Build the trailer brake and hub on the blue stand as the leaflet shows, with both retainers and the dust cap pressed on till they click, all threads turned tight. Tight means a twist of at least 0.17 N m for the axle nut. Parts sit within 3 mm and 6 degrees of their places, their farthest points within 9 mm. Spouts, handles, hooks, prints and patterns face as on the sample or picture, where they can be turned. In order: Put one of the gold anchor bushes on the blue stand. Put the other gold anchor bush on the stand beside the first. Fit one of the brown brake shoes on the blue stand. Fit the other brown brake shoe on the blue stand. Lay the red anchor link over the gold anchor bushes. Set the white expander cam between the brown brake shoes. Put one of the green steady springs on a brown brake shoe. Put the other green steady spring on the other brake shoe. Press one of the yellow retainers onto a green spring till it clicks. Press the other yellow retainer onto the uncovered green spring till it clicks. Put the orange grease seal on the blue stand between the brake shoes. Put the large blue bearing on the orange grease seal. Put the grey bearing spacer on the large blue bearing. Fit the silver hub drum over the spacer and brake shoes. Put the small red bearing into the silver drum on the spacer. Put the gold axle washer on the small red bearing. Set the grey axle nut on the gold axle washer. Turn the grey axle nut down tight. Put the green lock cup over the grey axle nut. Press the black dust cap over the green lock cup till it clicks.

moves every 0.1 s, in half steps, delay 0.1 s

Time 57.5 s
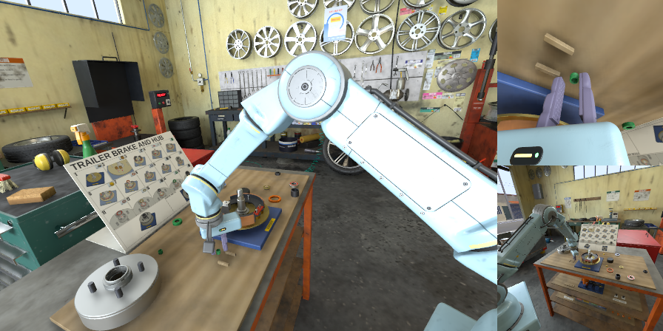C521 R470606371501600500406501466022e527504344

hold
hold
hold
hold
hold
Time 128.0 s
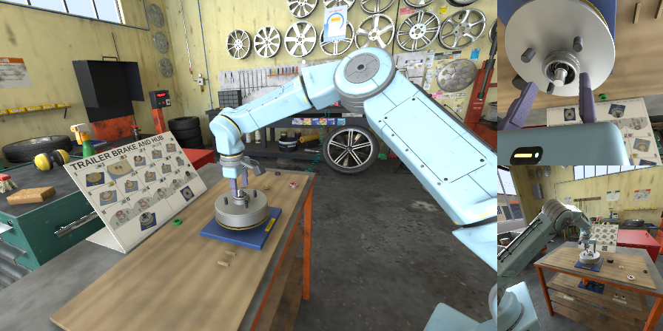C521 R485576399499600500460500408061e556503365

R557496564500490500500
R563520570500488500500
R566532573499488498500
R563532572499488498500
R565532571500488500500e536532534
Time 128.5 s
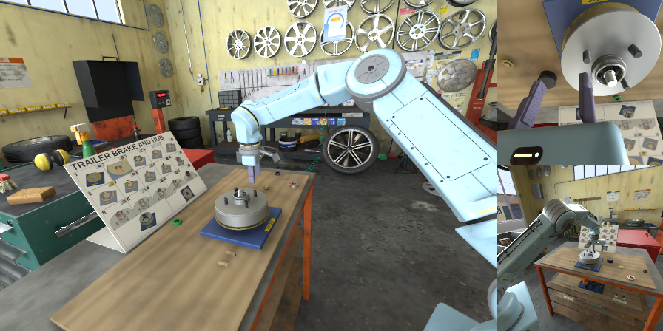C521 R500576415500600500468500405051e565505369

R565532571500486500500e536534534
R563530570500486500500e529534531
R563532570500486500500e526538529
R565532569500488500500e524542528
R565532571500488500500e522546529
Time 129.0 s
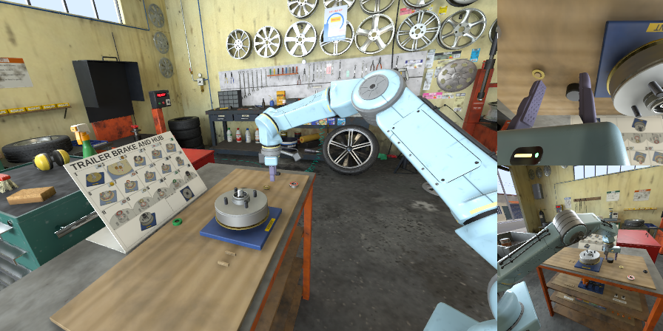C521 R517585435500600499481499402051e573515378

R563532572502488499500
R563532570502488499500
R560536567500490500500
R553540558500492500500
R536540541500492500500
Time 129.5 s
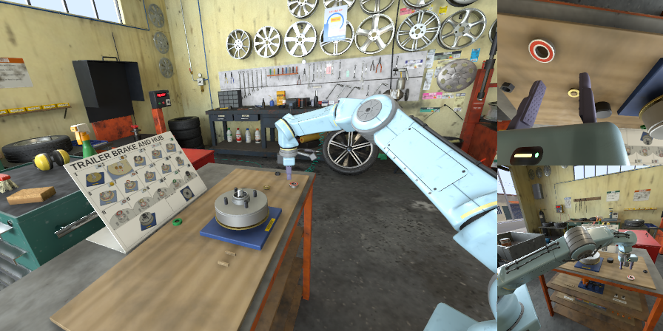C521 R534594454500600499492499400051e577529386

R518534522
R507522508502498499500
hold
R500498500
hold
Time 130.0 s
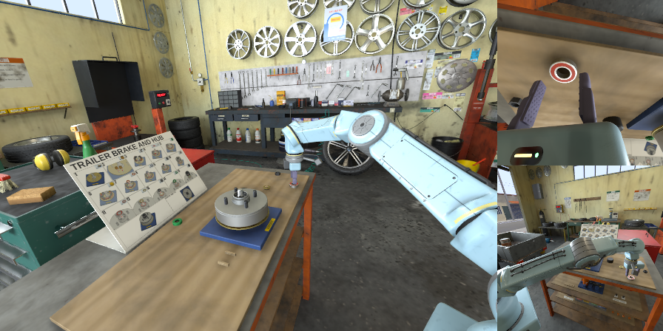C521 R540602460500600500496500400051e577536389

R500502500
R503510501
R501520504
R501524504
R501518504
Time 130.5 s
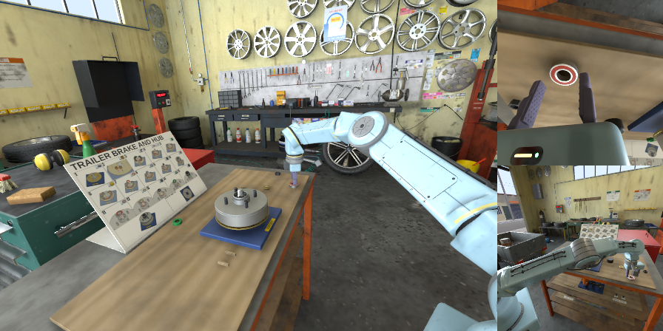C521 R540604461500600500496500400051e577538389

R501510502498500501500
hold
hold
R500500500500500500477
R500500500
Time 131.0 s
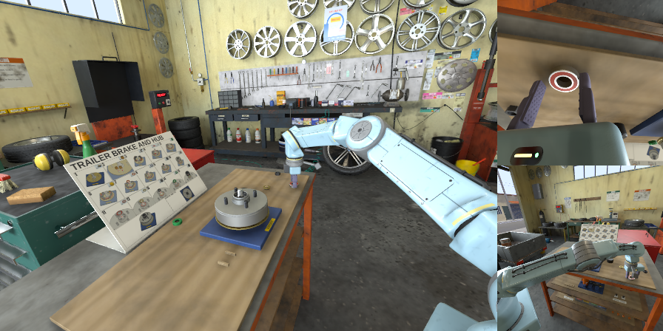C521 R540606461500600499496499400051e577540390

hold
hold
hold
hold
hold
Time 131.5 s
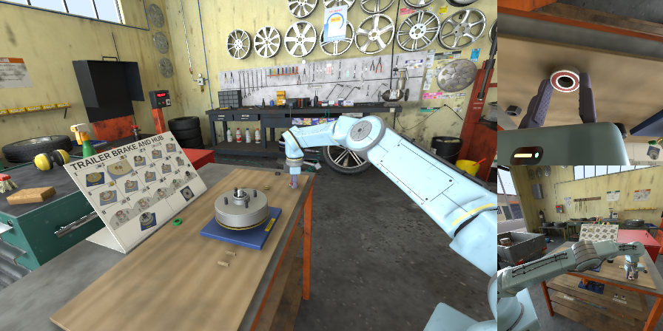C521 R540606461500600499496499400039e577540390

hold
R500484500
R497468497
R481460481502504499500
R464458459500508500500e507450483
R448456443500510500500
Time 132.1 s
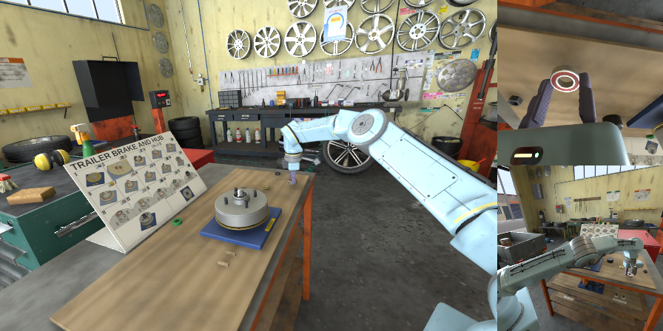C521 R537600458500600500493500400039e576536388

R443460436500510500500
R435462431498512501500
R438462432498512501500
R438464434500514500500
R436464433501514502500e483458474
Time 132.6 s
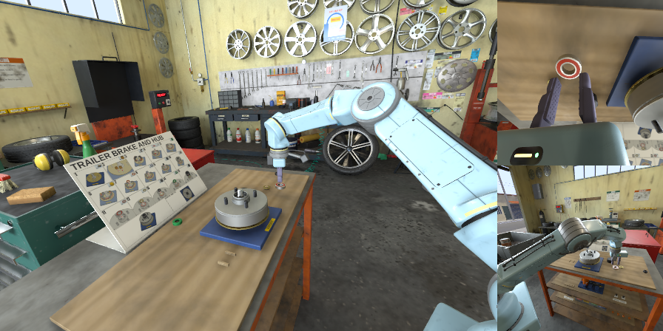C521 R521589440500600499483499402028e574520381

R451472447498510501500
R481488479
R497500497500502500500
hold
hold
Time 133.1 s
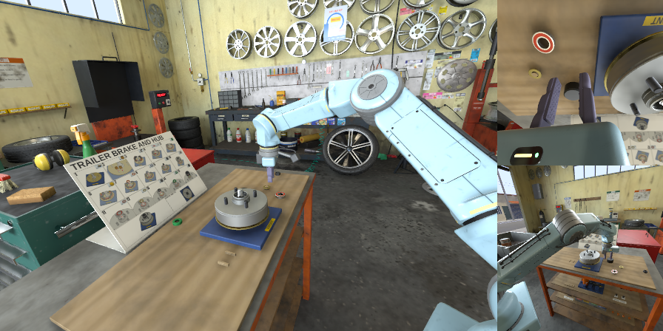C521 R513584431499600499476499403028e571514377

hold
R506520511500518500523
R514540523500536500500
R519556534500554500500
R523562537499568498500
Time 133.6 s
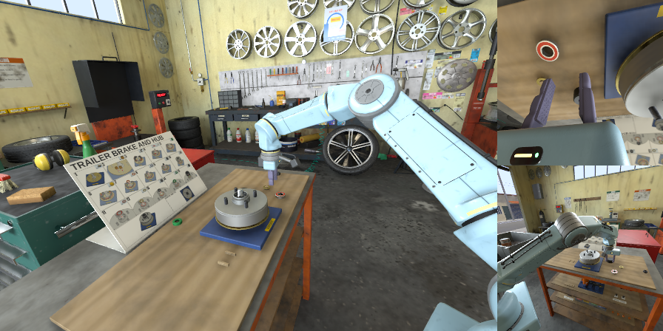C521 R515590435499600499458499409043e571516379

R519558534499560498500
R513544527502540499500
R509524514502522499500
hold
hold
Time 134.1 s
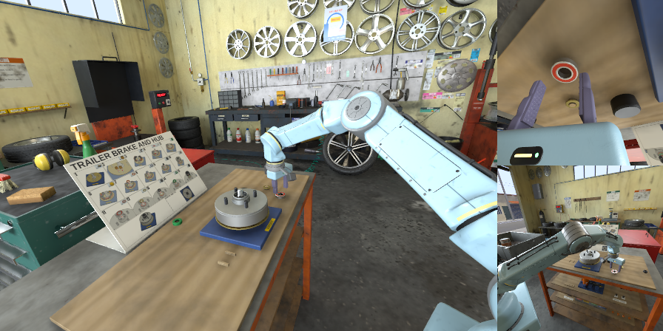C521 R519602442500600500426500433051e569524383

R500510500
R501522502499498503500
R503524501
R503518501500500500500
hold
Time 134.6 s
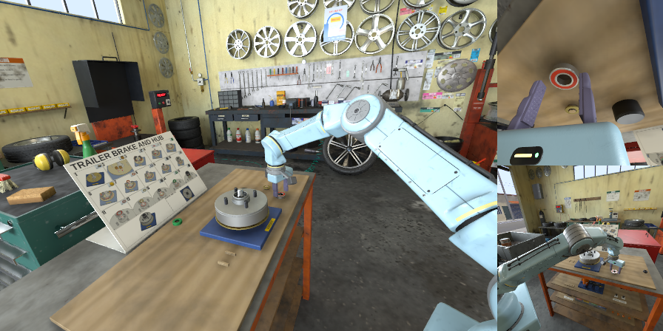C521 R519605442499600499426499432051e570526384

R500504500
hold
R500500500500500500477
hold
hold
hold
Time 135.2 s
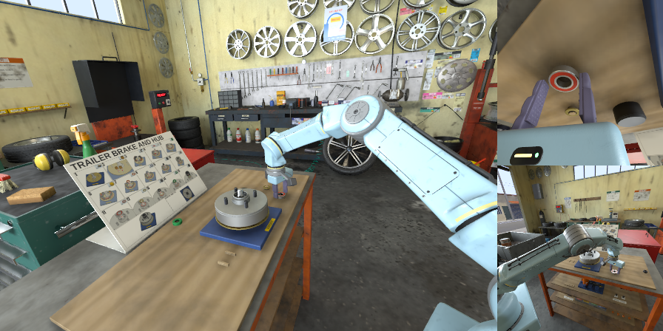C521 R519606442499600500426499432041e570527384

hold
hold
hold
hold
R500484500e506496500
R500466500
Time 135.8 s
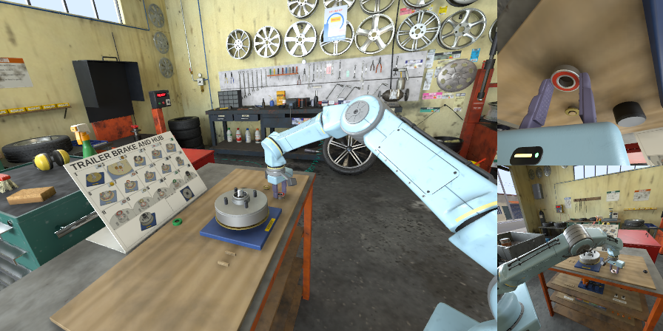C521 R519606442499600500426499432038e569527384

R496446495
R487432487500502500500
R471428469500506500500
R457432453500506500500
R445444440499506498500
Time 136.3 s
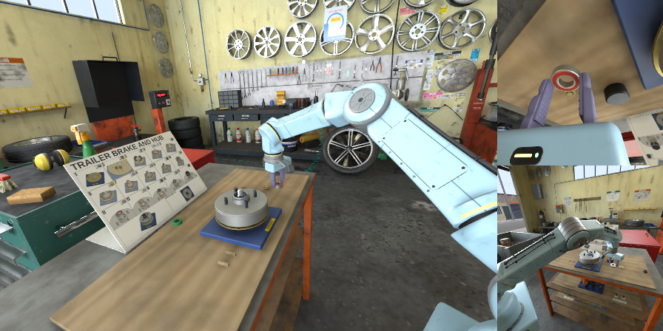C521 R516592438499600500425499434038e569518380

R441454435499506498500
R438460432500506500500e476466470
R440460433500506500500e476472472
R438460434500506500500
R436460433500506500500
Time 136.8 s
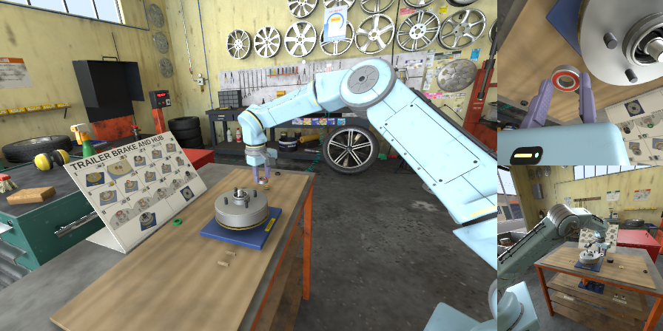C521 R501578421500600500421500439038e562508371

R440464433
R444474438500504500500
R458494455500504500500
R474510471
R490512489
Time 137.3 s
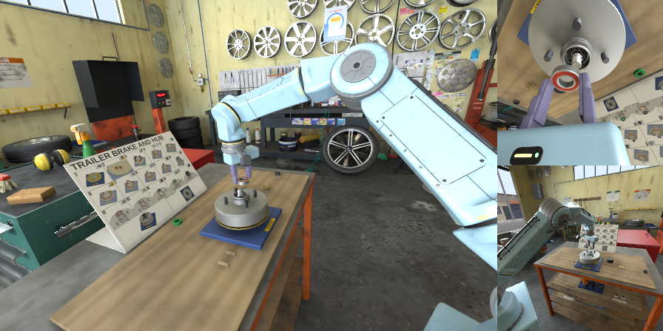C521 R485571404500600500418500442038e553502363

R497504497
hold
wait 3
R501500502
hold
R501500502
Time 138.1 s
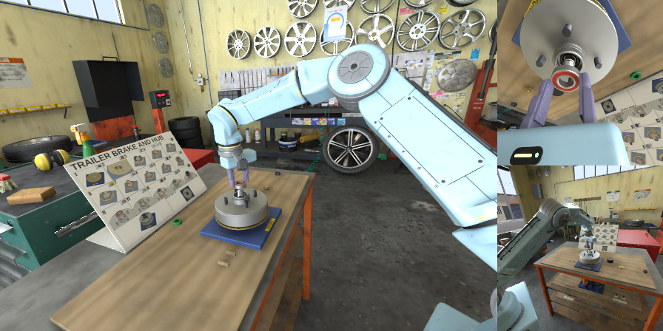C521 R484573403500600500418500442038e552503362

hold
hold
R500504500
R500510500501502497500
R500512500
R497510499500500500500
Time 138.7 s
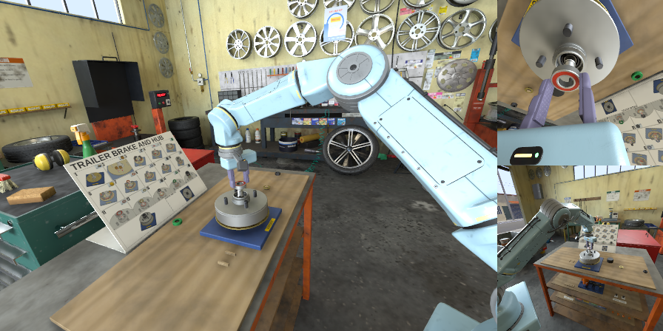C521 R484574403501600500418501443038e552503363

R500510500
R500512500
R500518500e503510510
R500526500
R500524500
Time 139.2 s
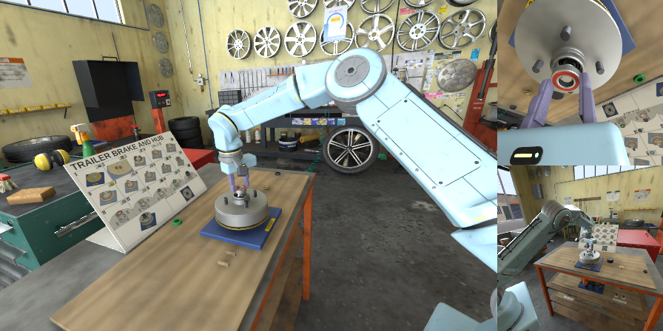C521 R484577403501600500418501443038e552505364

R500514500
R500512500
R501512502
hold
hold
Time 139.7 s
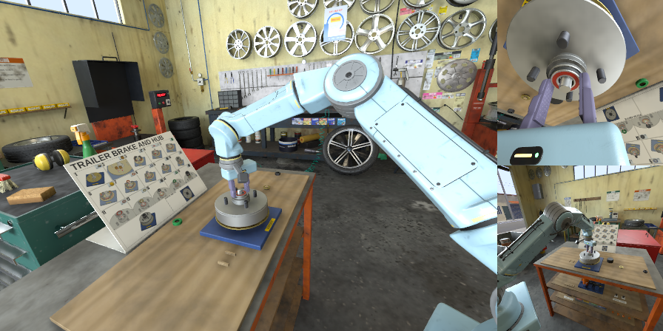C521 R484581403501600500418501443038e552506365

hold
R501500502500500500510
R501500502500500500507
hold
hold
hold
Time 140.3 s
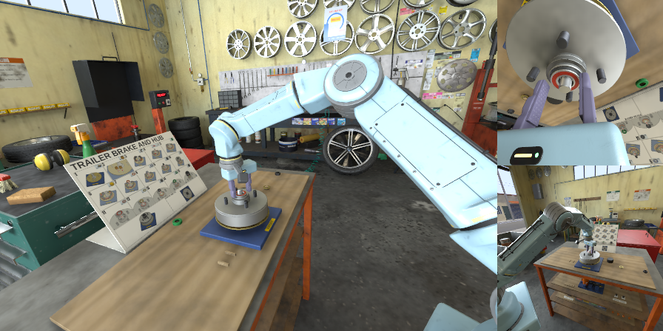C521 R484581403501600500418501443045e552506365

R500496500
R497494499
R497490499
R500490500500500500471
R505492503
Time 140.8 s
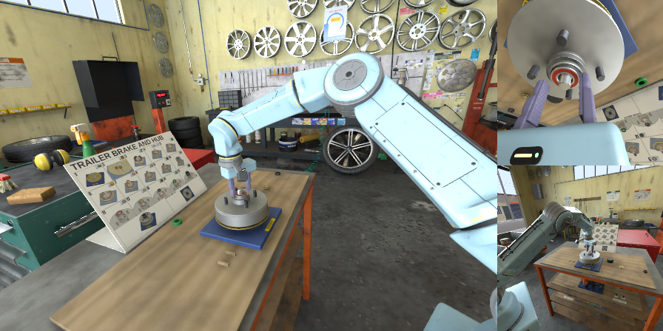C521 R483580403501600500418501443045e552506365

R510498505
R513500506
R511500507
R503502503
R503504501
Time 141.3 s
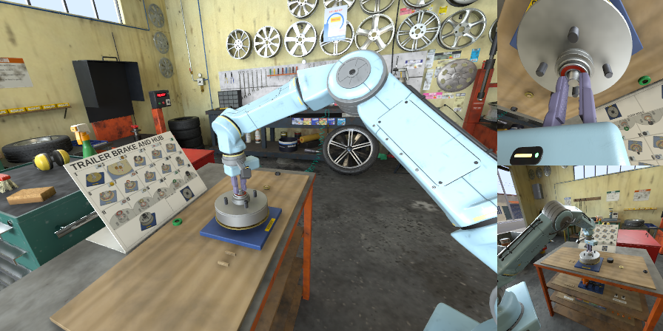C521 R486579404501600500418501443016e553505365

R500506500
R500508500
R500512500
R500512500
R500512500
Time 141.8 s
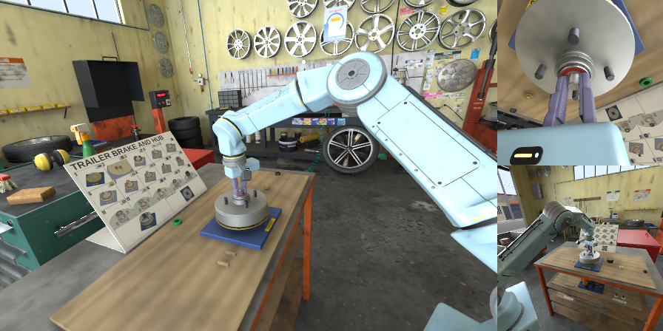C521 R486581404501600500418501443016e553505365

R500514500
R500512500
R500510500
hold
R500512500
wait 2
R500500500
R500486500
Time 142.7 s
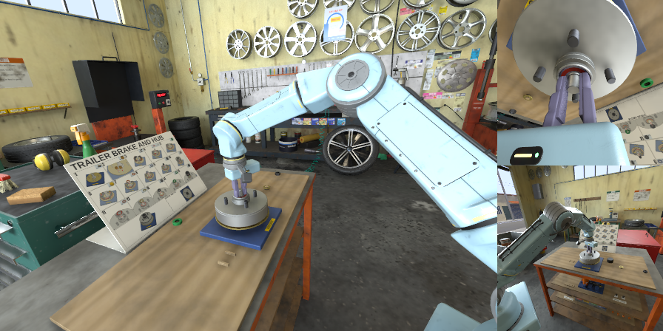C521 R486582404501600500418501443016e553506366

R500468500
R503456503500500500525
R511462528504502501500
R521474558508506504500
R528504579510510505500e517520526
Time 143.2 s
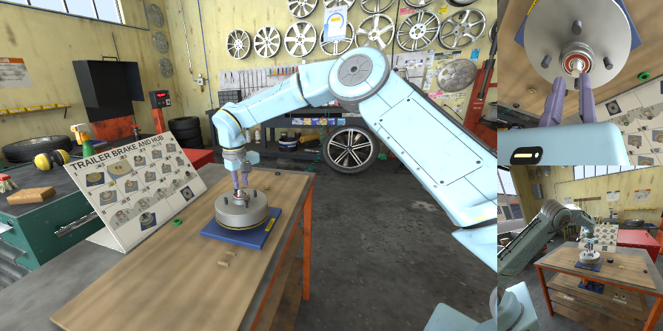C521 R487574407501600501418501443026e554503364

R529530587512510504500e516532535
R532542591513512506500e514538535
R531542589513512506500e512538532
R532542591515512506500e512540530
R531542589515512508500e512542532
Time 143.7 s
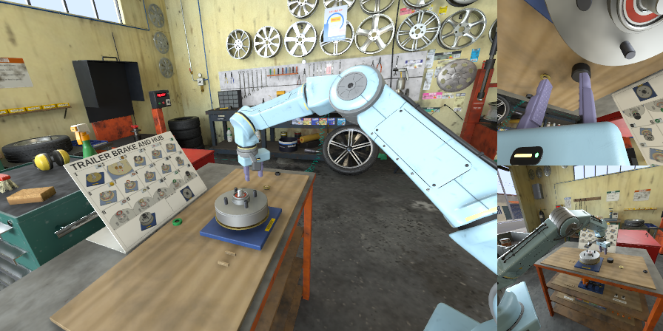C521 R495581430496599512412502452041e558512372

R531542589513512508500e513550534
R532542591513512508500
R530546585513510506500
R526548574511508507500
R517546551508506506500
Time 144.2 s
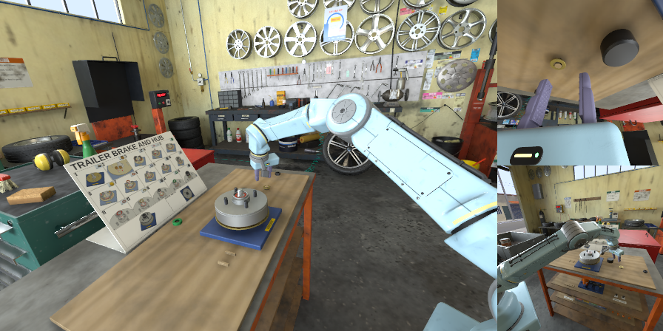C521 R503593455491597525407501462041e560526381

R509538529505504503500
R504520511
hold
hold
hold
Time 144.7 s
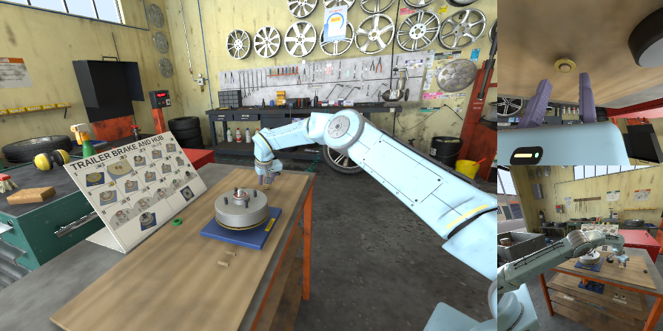C521 R506601463490595529406500465041e560534384

R502512499501502502500
R504524499
R504526501
R503520501
R503512501
